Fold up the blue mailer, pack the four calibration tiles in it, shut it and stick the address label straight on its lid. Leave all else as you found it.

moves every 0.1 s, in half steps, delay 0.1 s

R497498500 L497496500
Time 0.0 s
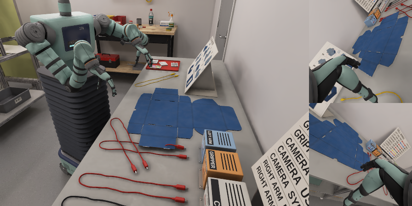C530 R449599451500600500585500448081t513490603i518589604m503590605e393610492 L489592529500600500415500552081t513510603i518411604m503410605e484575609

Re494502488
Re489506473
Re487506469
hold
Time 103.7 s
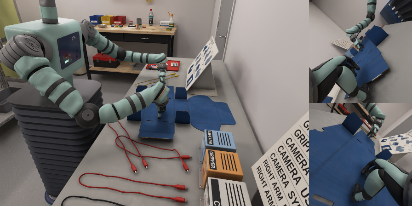C530 R514632450500600499530501595017t513517589i515558589m505537557e445596396 L518628525504592462489538592027t513488591i513435592m505464562e446592577

Ri499506502 L499486492t501496499
Rt500498502m500501500 L500488490502500501500t501496499
Rm500500502 L500490490504500501500t501496499
Rt500497501i499505502m500500503 Lt501496499
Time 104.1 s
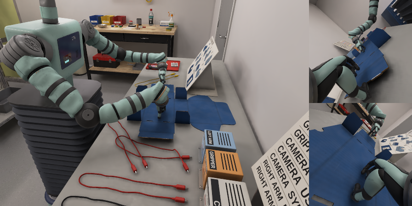C530 R514632450500600499530501595019t513517589i514559589m505537556e445596396 L518626525504592460489540591025t513487590i513435592m505464562e446592578

hold
Rm500500502 L499498492
Rt501498501i499504502m500500502
Lt501497500
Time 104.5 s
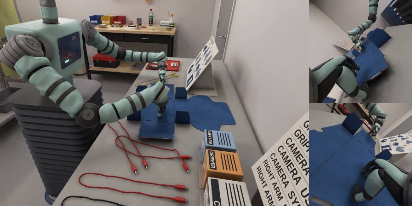C530 R514632451500600499530501595020t512516589i514561589m505537559e445596396 L518625525504592461489539591024t513486590i513435592m505464562e446592578

L499496489507500501500
Rm500500501 L498492486517500501500
L498488483526500503500
L498486480532500505500t502497500
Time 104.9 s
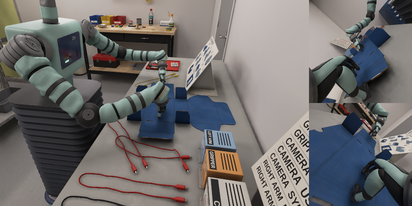C530 R514632451500600499530501595020t513516589i514561589m505537560e445596396 L517624524503596472489528595025t513487590i513435592m505464562e447589579

Rm500500501 L499484476535500505500
L499482473537500504500
L497482472537500504500
Ri499504502 L497484469533500504500
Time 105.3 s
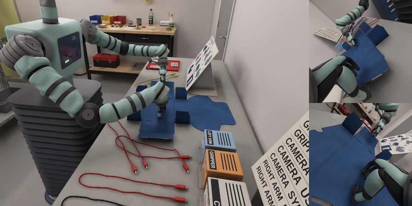C530 R514632451500600499530501595020t513516589i514561589m505537561e445596396 L517621522500600496488504599026t513488591i513435592m505464562e452583580

L497486469527500504500
L496486466520500504500
L496486463t503495499
L495486462493500499500
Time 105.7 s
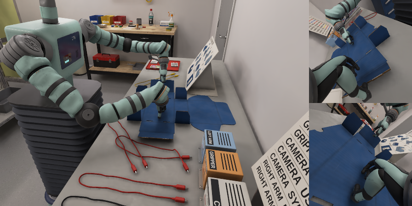C530 R514632451500600499530501595020t513516589i514561589m505537561e445596396 L517618517498599514489485598026t513488591i513435592m505464562e459577577

L496490463481500498500
L496492466474500497500
L499498492471500497500t502498500
L502504532471500497500
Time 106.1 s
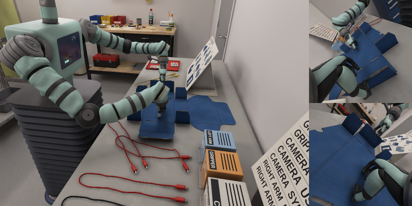C530 R514632451500600500530500595020t513516589i514561589m505537561e445596396 L516615510500600500489500599023t515484590i513435592m505464562e459579576

L503508557473498496500t501500501e457528525
L504508562475498496500e461524520
R498502496 L504498552481500498500t500501501e475510516
R498484496 L503480531490500500500t499502501e491496511
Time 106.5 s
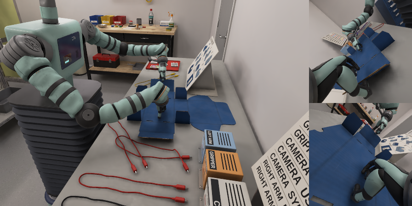C530 R514632450500600499530501595020t513516589i514561589m505537561e445596396 L517617521502598481488519597023t516484590i513435592m505464562e451584580

R501460473504500498500 L501468486t498502500
R505438430510500498500t500498501m500500501 L498460426504500501500t498502500
R504436396514500496500i500501500 L492464386510500500500
R502456404514500496500 L489478396508500499500
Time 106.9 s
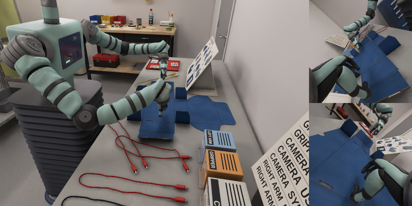C530 R515623441501600504530496595024t513514590i513565591m505537562e445594390 L518611513502598480488520597025t514486591i513435592m505464562e452583580

R500480452 L491490447
R500494490 L496496489500500500500
hold
R497498503
